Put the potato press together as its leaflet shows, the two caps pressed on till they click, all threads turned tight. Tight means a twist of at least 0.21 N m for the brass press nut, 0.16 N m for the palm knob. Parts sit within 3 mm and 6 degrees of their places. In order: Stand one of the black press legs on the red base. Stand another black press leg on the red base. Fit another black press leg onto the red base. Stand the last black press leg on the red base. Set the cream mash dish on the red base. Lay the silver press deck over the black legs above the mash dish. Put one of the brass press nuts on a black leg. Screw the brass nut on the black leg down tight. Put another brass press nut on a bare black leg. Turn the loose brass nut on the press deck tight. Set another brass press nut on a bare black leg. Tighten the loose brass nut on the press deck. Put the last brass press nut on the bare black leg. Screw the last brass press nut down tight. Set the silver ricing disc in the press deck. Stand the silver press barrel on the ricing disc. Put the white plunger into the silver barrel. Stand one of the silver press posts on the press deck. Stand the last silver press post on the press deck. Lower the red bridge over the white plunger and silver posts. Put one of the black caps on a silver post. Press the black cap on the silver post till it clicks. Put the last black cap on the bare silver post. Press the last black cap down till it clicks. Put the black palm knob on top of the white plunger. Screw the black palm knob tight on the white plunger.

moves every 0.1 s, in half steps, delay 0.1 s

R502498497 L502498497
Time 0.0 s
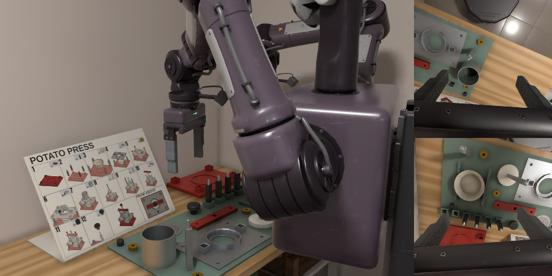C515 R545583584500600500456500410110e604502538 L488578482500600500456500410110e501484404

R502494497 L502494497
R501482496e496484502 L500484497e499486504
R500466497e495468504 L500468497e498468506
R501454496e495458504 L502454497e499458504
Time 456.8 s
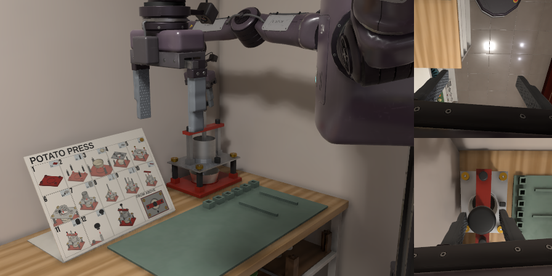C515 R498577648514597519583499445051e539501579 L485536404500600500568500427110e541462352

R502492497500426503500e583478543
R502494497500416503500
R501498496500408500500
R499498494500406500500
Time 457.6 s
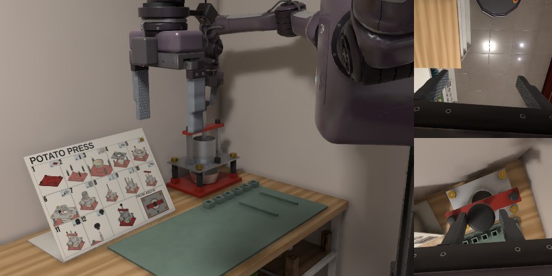C515 R497576647485597518575500566051e567500590 L485536404500600500568500427110e540462352

R504498495502404501500
R502496494500406500500
R501496496500406500500e436506486
R502500494500406500487
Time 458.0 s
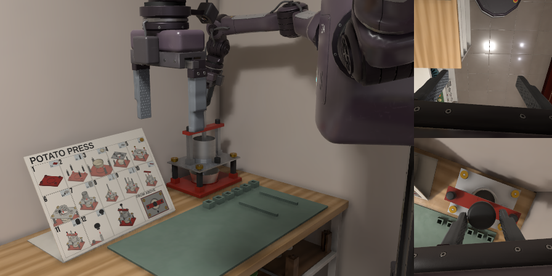C515 R497575648476597501505500600051e562500589 L486536404500600500568500427110e540462352

R502502494500430500500
R500494497502466501500
R504494495
hold
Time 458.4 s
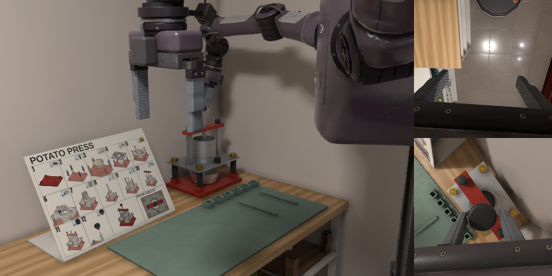C515 R497576647477597494472500596049e551501586 L485536404500600500568500427110e540462352

hold
hold
R502500494500524500495
R502500494500562500500
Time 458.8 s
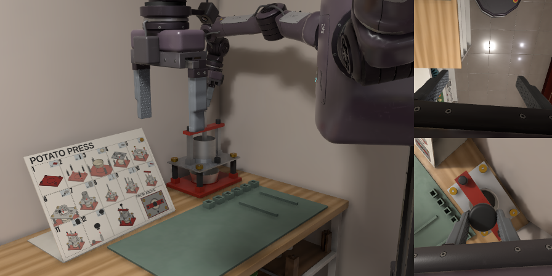C515 R497576647476597495479500598042e554501587 L485536404500600500568500427110e540462352

R505500496500584500500
R507500497499592502500
R506500499498594499500e526500504
R504500498498596499500
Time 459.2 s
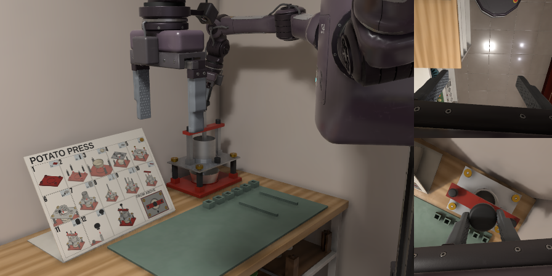C515 R497576647477597509537500593042e567502591 L486536404500600500568500427110e540462352

R502500497500596500500
R504500498500596500500
R506500499500594500500
R506500499500594500500
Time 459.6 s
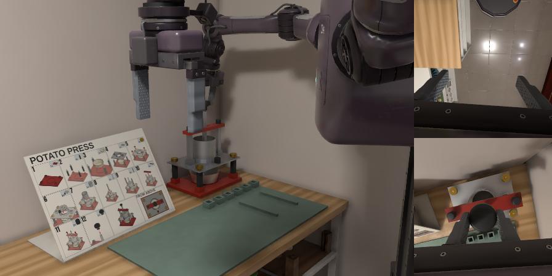C515 R497576647489597521589500546042e564502590 L485536404500600500568500427110e540462352

R506500499500596500500
R506500499500596497500
R505500496500582497500
R506502495501556498500
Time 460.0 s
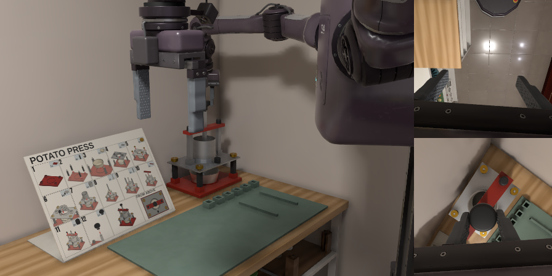C515 R497576648505597523597500477042e548503585 L486536404500600500568500427110e540462352

R508502496501538498500e442504468
R510502497500534500500e433508459
R508502499498534499500e423524449 Le495500504
R504500495500532500510
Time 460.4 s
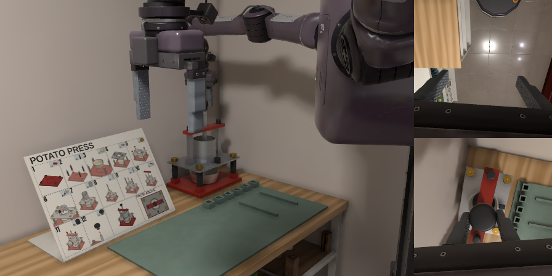C515 R498576648512597520586500448042e535504577 L486536404500600500568500427110e540462352

R504500495501520498509e475512480
hold
hold
hold
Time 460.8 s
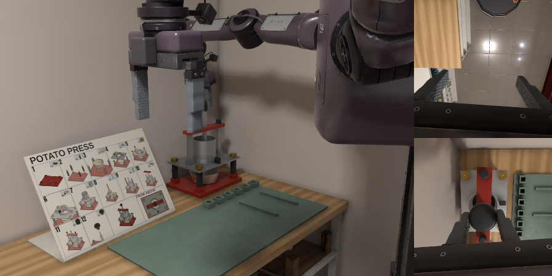C515 R497576647515597519579500438042e532506575 L485536404500600500568500427110e540462352

hold
R505500496
hold
hold
